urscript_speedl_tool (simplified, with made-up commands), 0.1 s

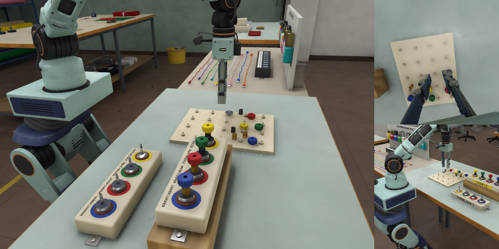R 102 312 814, 0 100 0, 16 0 99, 36. Base. Camera 1277, -2 46 89, 100 3 0

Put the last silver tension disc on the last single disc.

speedl(in_tool([-0.065, 0.114, 0.100, -0.06, -0.01, -0.15]), a=5)
rq_move(188)
set_base([0.000, 0.000, 0.00])
